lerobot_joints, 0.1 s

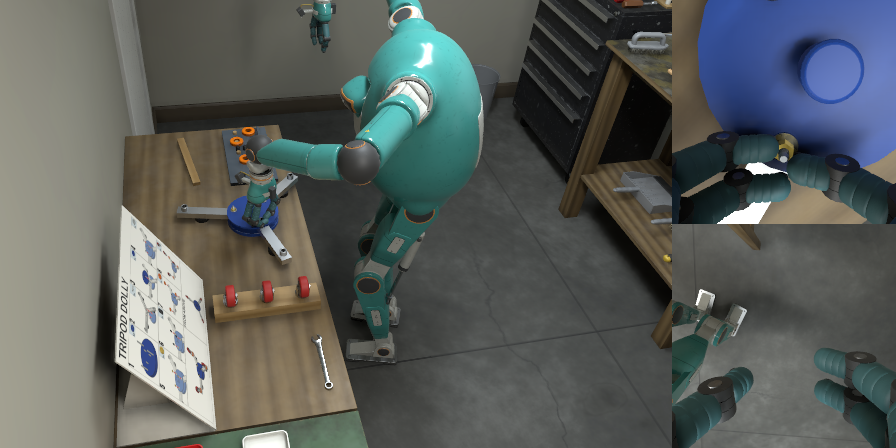R joints 70 97 -41 131 -69 96 -62, 307 -310 210, 0 0 -100, 47 -88 0, 40, tips 0 -29 145, 12 28 146, -12 28 146. L joints 51 97 -57 117 -89 72 -84, 350 411 37, -1 -1 -100, -48 -88 1, 1, tips 0 10 130, 12 -11 131, -12 -3 128. Torso joints 483. Base. Camera 46 1694 1187, 6 -75 -66, -99 -13 5
{"right_j1.pos": 70.4, "right_j2.pos": 96.7, "right_j3.pos": -41.0, "right_j4.pos": 130.9, "right_j5.pos": -68.7, "right_j6.pos": 95.6, "right_j7.pos": -62.1, "right_grip.pos": 31, "right_thumb_x.pos": 0.0, "right_thumb_y.pos": -29.0, "right_thumb_z.pos": 145.3, "right_index_x.pos": 11.5, "right_index_y.pos": 27.7, "right_index_z.pos": 146.5, "right_middle_x.pos": -11.5, "right_middle_y.pos": 27.7, "right_middle_z.pos": 146.3, "left_j1.pos": 50.6, "left_j2.pos": 96.7, "left_j3.pos": -56.7, "left_j4.pos": 117.1, "left_j5.pos": -88.6, "left_j6.pos": 71.6, "left_j7.pos": -83.5, "left_grip.pos": 1, "left_thumb_x.pos": 0.0, "left_thumb_y.pos": 10.5, "left_thumb_z.pos": 129.8, "left_index_x.pos": 11.5, "left_index_y.pos": -11.4, "left_index_z.pos": 131.4, "left_middle_x.pos": -11.5, "left_middle_y.pos": -3.2, "left_middle_z.pos": 127.9, "t1.pos": 482.6, "forward.pos": 0.0, "left.pos": 0.0, "turn_left.pos": 0.0}

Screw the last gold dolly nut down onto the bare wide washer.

{"right_j1.pos": 70.4, "right_j2.pos": 96.7, "right_j3.pos": -41.0, "right_j4.pos": 130.9, "right_j5.pos": -68.7, "right_j6.pos": 95.6, "right_j7.pos": -62.1, "right_grip.pos": 31, "right_thumb_x.pos": 0.0, "right_thumb_y.pos": -29.1, "right_thumb_z.pos": 145.2, "right_index_x.pos": 11.5, "right_index_y.pos": 27.5, "right_index_z.pos": 146.4, "right_middle_x.pos": -11.5, "right_middle_y.pos": 28.3, "right_middle_z.pos": 146.3, "left_j1.pos": 49.9, "left_j2.pos": 96.4, "left_j3.pos": -55.8, "left_j4.pos": 116.3, "left_j5.pos": -88.4, "left_j6.pos": 71.8, "left_j7.pos": -112.7, "left_grip.pos": 0, "left_thumb_x.pos": 0.0, "left_thumb_y.pos": 3.2, "left_thumb_z.pos": 124.8, "left_index_x.pos": 11.5, "left_index_y.pos": -3.0, "left_index_z.pos": 127.2, "left_middle_x.pos": -11.5, "left_middle_y.pos": -2.4, "left_middle_z.pos": 127.3, "t1.pos": 482.6, "forward.pos": 0.0, "left.pos": 0.0, "turn_left.pos": 0.0}
